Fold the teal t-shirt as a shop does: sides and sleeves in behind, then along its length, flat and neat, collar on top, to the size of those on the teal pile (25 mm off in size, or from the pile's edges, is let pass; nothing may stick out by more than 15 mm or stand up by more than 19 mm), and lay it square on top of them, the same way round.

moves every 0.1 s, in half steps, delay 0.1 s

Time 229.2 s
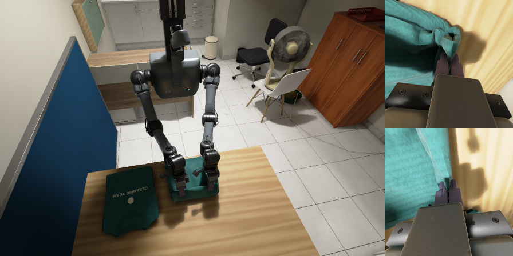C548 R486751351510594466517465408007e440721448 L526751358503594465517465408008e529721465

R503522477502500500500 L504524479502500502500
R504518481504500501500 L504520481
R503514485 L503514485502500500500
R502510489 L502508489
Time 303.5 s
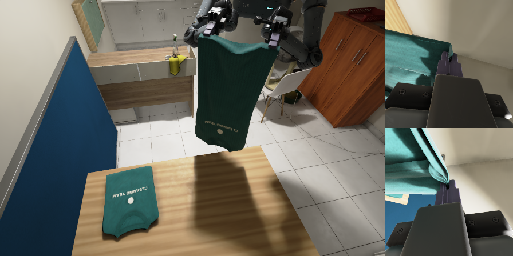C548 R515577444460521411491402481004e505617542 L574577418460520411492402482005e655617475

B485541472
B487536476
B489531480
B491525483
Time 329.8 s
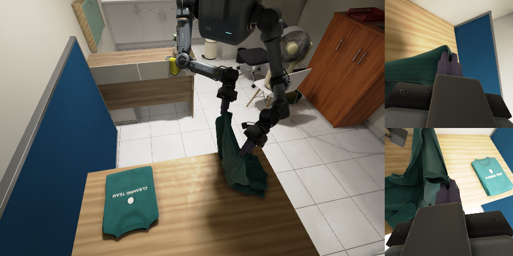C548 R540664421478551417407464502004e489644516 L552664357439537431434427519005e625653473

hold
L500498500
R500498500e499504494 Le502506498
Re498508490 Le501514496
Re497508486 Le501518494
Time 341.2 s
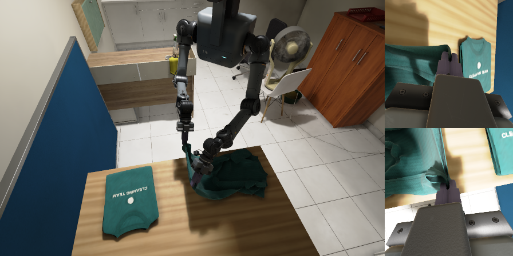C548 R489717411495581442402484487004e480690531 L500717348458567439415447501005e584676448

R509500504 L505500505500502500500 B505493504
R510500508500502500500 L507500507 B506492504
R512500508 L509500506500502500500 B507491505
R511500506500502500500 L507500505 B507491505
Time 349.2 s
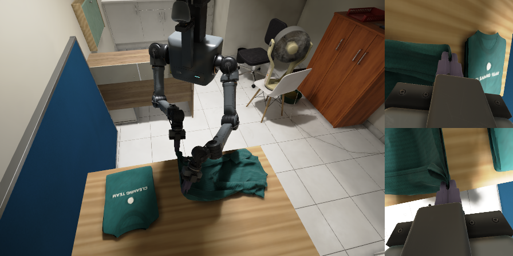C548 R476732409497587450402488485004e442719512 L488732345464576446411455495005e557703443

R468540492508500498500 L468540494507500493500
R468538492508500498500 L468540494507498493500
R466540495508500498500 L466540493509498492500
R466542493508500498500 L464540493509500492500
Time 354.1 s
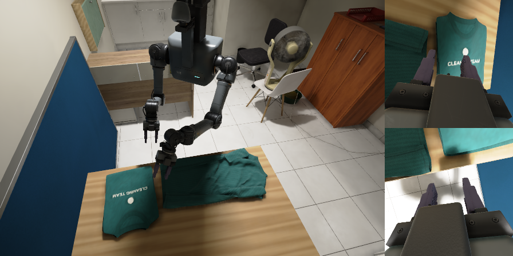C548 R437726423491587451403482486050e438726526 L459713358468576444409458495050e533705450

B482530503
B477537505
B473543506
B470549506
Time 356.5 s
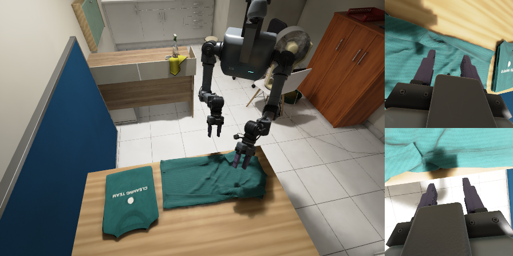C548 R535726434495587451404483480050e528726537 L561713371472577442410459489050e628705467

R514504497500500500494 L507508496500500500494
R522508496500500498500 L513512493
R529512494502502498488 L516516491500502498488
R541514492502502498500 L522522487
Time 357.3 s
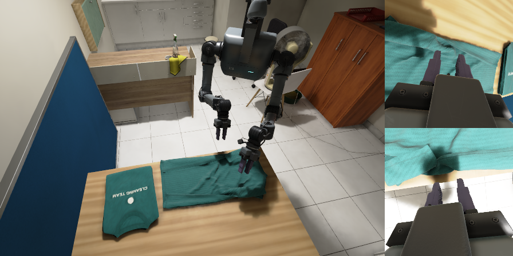C548 R547730431497588452403485481031e528725535 L568720367473577443409460490031e632706467

R547516490502502498494 L526528487500500498494
R549516490 L526526487500502498500
R551516490501500496494 L526526487502502498493
R549518490501500496500 L527526484502502498500
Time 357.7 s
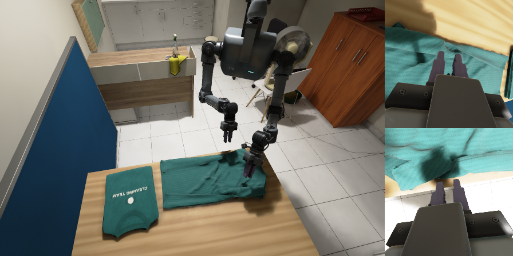C548 R558734429497588452402487482019e528724531 L573726364473577443408462491019e635707467

R549518490501502496495 L527526484500502498496
R549516490 L527526484
R547516492500500498495 L526526487500500498494
R541514492500500498500 L522522489
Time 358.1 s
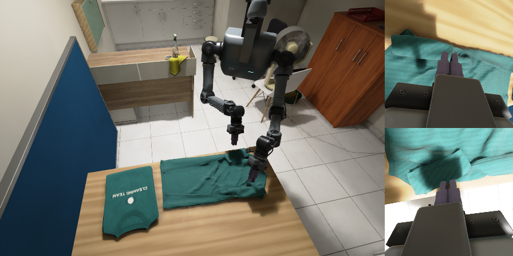C548 R569738426499588453402490483005e531722528 L579732360473578444407463492006e638707466

R535512493502502498500 L518518490500502498500
R525508495 L513514491
R514504497500500498500 L507508494
R506502499 L502502500
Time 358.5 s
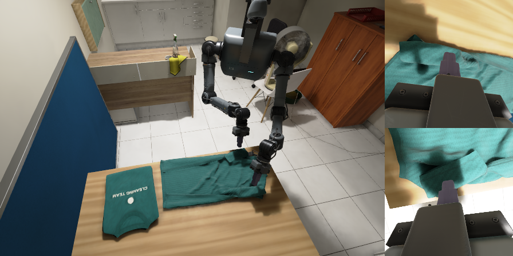C548 R577741425500588453402491484000e534720525 L584737358474578444407464493000e640707466

hold
hold
hold
R502504500 L504504497
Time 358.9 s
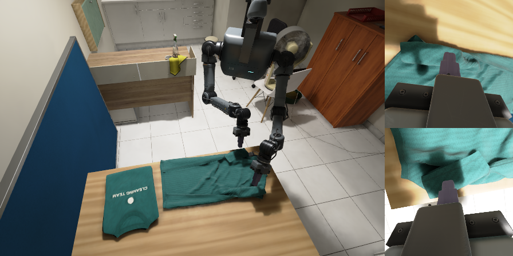C548 R578741424500588453402492484000e534720525 L584737358474578444407464493000e641707466

R506510501 L507512496
R513518502 L512520498
R516524501 L516528497
R516526499 L518532496
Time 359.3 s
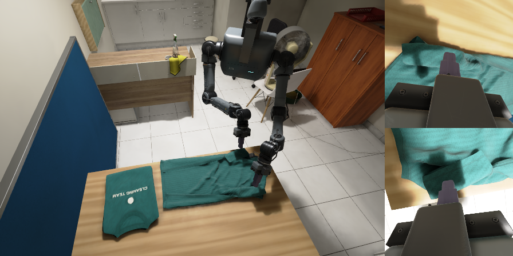C548 R579743424500588453402492484000e534721525 L585739357474578444407464493000e641707466

R514528499 L516534497
R510530500 L512534498
R506530501 L508534498
R504530499 L504534499
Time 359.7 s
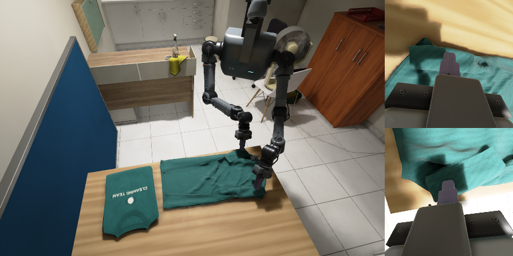C548 R582749424500588453402492484000e535721525 L589747356474578444407464493000e644708467

R502532500 L502534500
R500532500 L502534500
R498528500 L500532500
R500522500 L498524500
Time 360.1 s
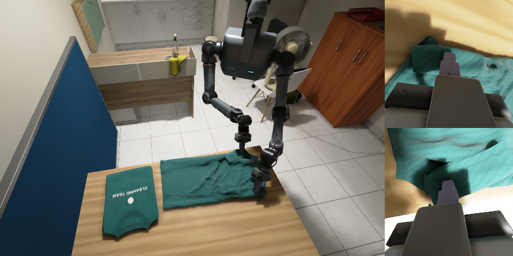C548 R583756424500588453402492484000e535721526 L590754356474578444407464493000e644708467

R500514500 L498514500
R500506500 L500508500
hold
L500500500
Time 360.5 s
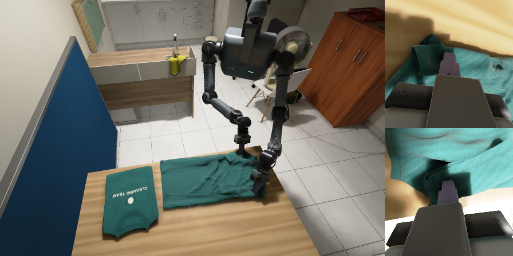C548 R583759424500588453402492484000e535721526 L589758356474578444407464493000e643708467

hold
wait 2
L500504500e505496495
L500508500
hold
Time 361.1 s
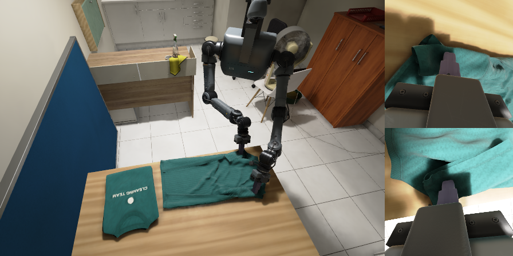C548 R583759424500588453402492484000e535721526 L589758356474578444407464493000e644708467

hold
R503504504 L504504501
R505502503 L506504501
R507502507 L510504498
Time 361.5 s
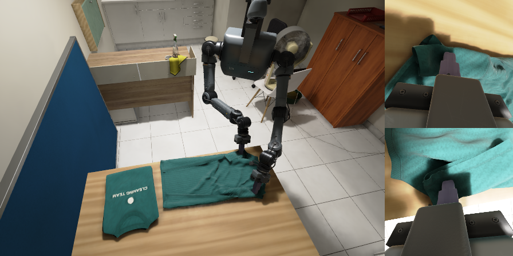C548 R583759424500588453402492484000e535721526 L589759356474578443407464493000e644708467

R512502510 L516504497
R515504511 L520504498
R517502511 L522504498
R517502511 L520504498
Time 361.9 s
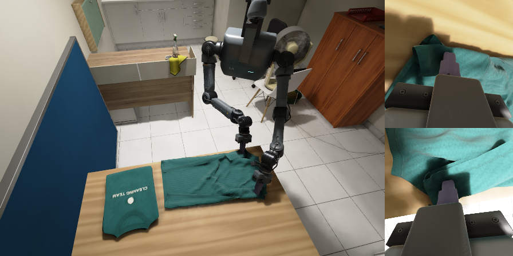C548 R585759426500588453402492484000e535721527 L592759355474578443407464493000e645708466

R517502511 L520504498
R517502513 L520504496
R517504513 L522504496
R517504511 L522504498
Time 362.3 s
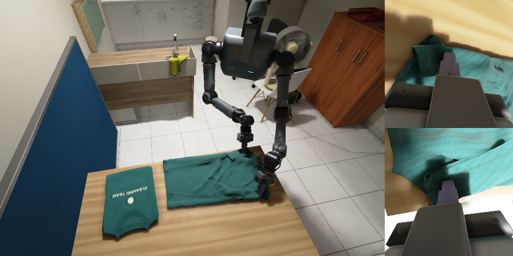C548 R589759428500588453402491484000e535721526 L596759354474578443407464493000e647708466

R517502511 L522506498
R515502513 L520504498
R515502511 L518504498
R512504508 L514504499
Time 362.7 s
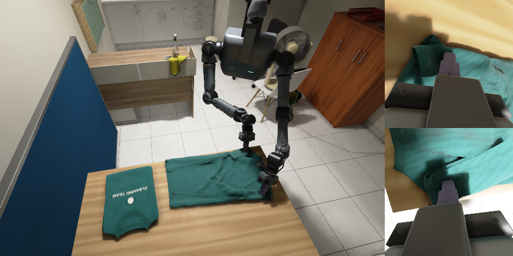C548 R592759430500588453402491484000e536721526 L600759353474578443407464493000e649707466

R507502507 L510504500
R505502505
hold
hold
hold
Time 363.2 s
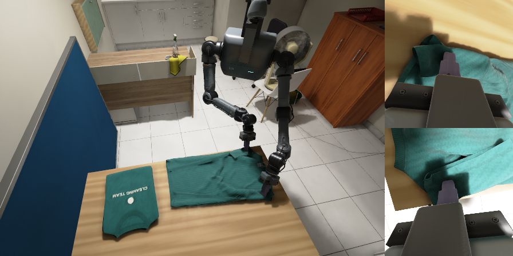C548 R593759430500588453402491484000e536721526 L601759353474578443407464493000e649707466

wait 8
R502496502 L502498502
R500486502 L502488502
R500472502 L502474500
R498464500 L498464498
R497458496 L496458499
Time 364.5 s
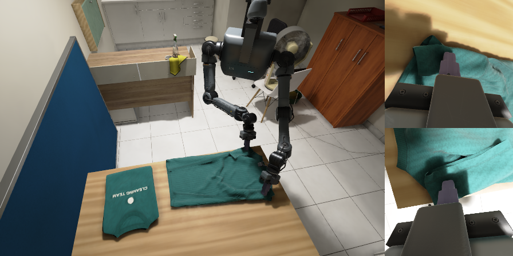C548 R593756431500588453402492484000e536721526 L601756353474578444407464493000e649707466

R497458495 L494458501
R498460490 L493460507
R497460486 L492460512
R497460484 L491462514
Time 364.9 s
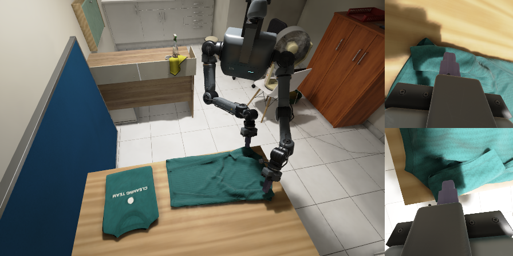C548 R592747430500588453402492484000e536720524 L600747353474578444407464493000e649707466

R496464482 L491466514
R499472484 L493474514
R500482488 L496484509
L499492504
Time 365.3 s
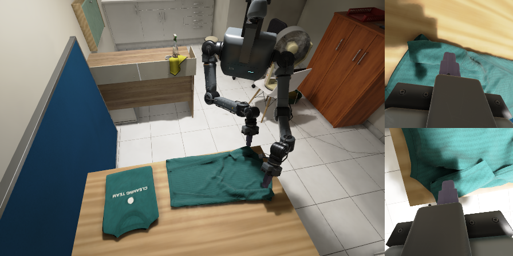C548 R592739426500588453402492484000e539718521 L598739357474578443407464493000e648709467

hold
hold
R500500500
B500499500
B502495504
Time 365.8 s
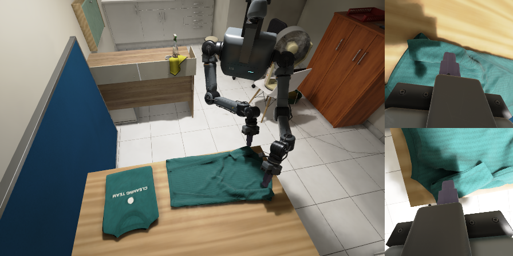C548 R591738425500588453402492484000e539717520 L598738357474578444407464493000e648709467

B505486510
L496500501 B508476517
B511466524
B515458530
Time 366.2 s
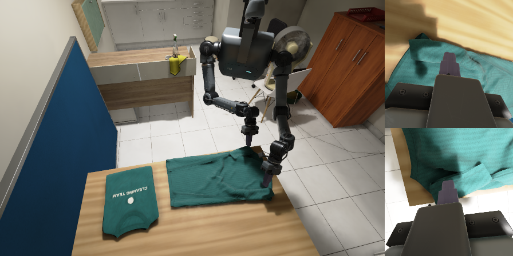C548 R590738425502588453402492481000e534717518 L599738357476578443407464490000e644709469

B517451535
B519446539
L498500498 B521442542
B522439544
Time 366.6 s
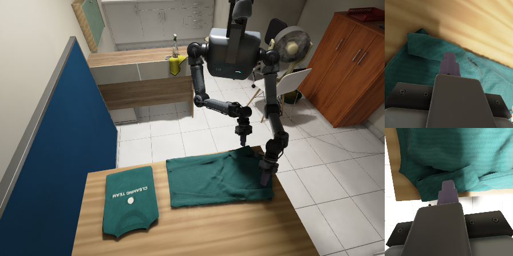C548 R581738425506588453405492471000e516717512 L597738359482578441409464481000e631709475

B523439544
B522439544
B521442542
B520446539
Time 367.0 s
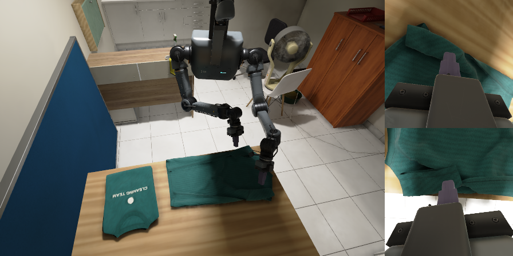C548 R569738424513588455410491458000e493717501 L594738360490578439412464468000e612709479

B518451535
B515458531
B512466525
B508475518
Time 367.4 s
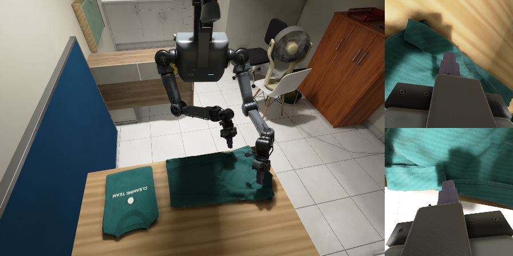C548 R560738421518588456415491448000e477717489 L592738360497578438416464459000e597709481

B505484511
hold
hold
hold
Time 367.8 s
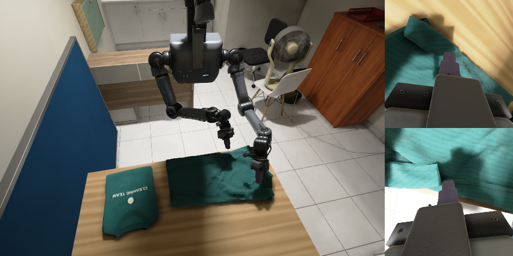C548 R557738420519588457417491445000e471717485 L591738361499578438418464456000e592709482

hold
hold
hold
hold
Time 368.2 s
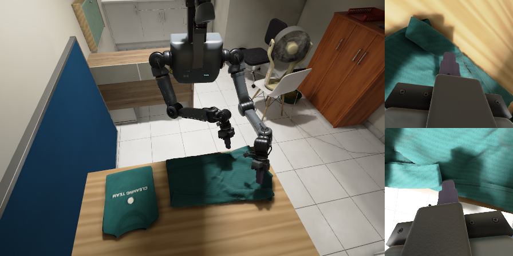C548 R558738420519588457417492445000e471717485 L592738361499578438418464456000e592709482

hold
R491500498 L501500504
R480500494500502500500 L502500508502502500500
R471500490502502500500 L502500512504504497500
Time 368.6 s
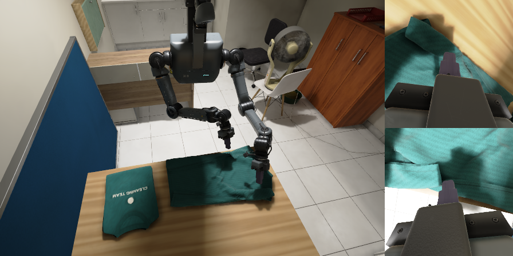C548 R557738420519588457417492445000e471717485 L592738361499578438418464456000e592709482

R462500485502504500500 L501500514504504497500
R449500480502504500500 L502500520505504497500
R438500474502504500500 L503502526505506497500
R425502470504506499500 L506502529507508496500
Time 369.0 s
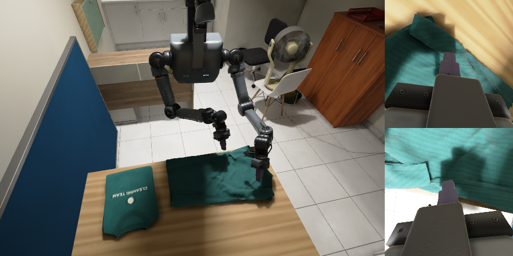C548 R549738417519589458416493447000e467720487 L592738365499580440416467457000e592710483

R418500468504508499500 L507504533509510496500
R413502465504510501500 L507502533509510494500
R413502463504510501500 L505504536511510494500
R415502464504508499500 L505506536511510494500
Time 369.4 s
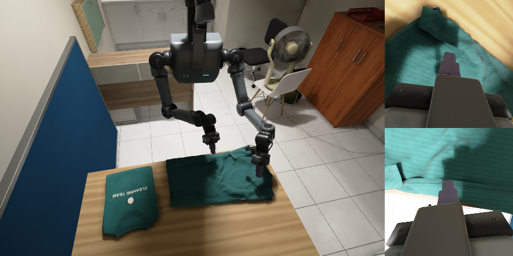C548 R531739410517590460413495452000e461723490 L594739372498584445412473461000e590712485

R419502465504508499500 L505506534511512494500
R424502467504510499500 L506508531511512494500
R427502464504510499500 L506506529511510494500
R430504465504510501500 L506508527511510494500
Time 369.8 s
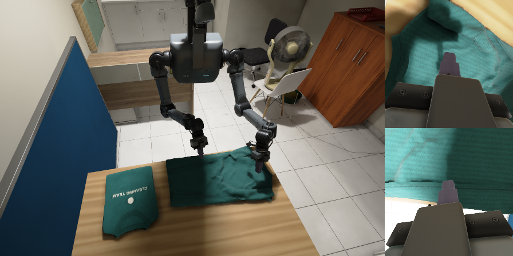C548 R512739403515591462410497457000e458724493 L595740379498588452408480467000e587713485

R434504468504508501500 L503508526511510494500
R438504468504508499500 L503510526511510496500
R443504469504510499500 L503510524511510496500e470500492
R447504470504510501500 L502510522511510494500e471502496
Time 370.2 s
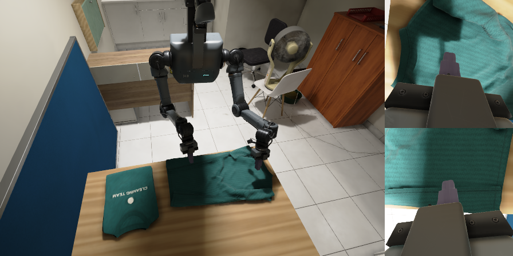C548 R497740395513592464407499463000e458724492 L596742386499591460405487473000e583713483

R449504470504508501500 L502510520511510494500e477502497
R453506471502508500500 L502510520509510494500
R459508472504510499500 L502510518507510494500
R464508473504510499500 L502516518505506497500
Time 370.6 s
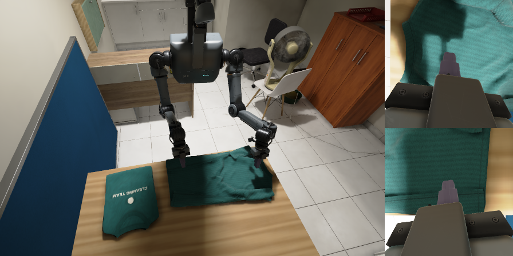C548 R486741389511593466405500470000e457723489 L597744390500594467402493480000e577713483

R468506472504508499500 L501522516
R470508475504508499500 L501526516e502520528
R475510477504510499500 L501530516
R477512476504508501500 L501534514
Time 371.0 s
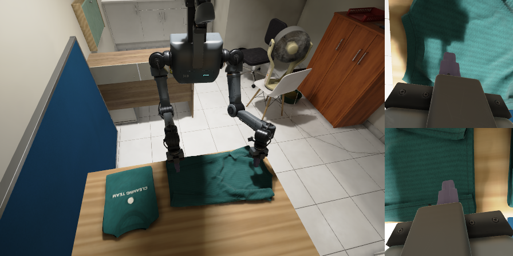C548 R479743383510594469403502476000e457720484 L597748394500595469402495483000e577716486

R483516475502506500500 L502534510
R487534476 L501532504
R489552478500502500500 L501530504
R493556485 L498524502
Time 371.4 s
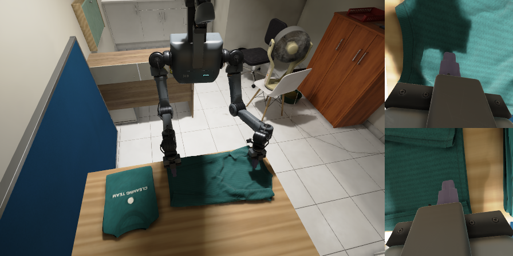C548 R474748378509595470402503481000e456718481 L597756396500595469402495483000e581719492

R496550491 L500520500
R499540496 L500516500
R500528500 L500512500
R500520502 L500508500
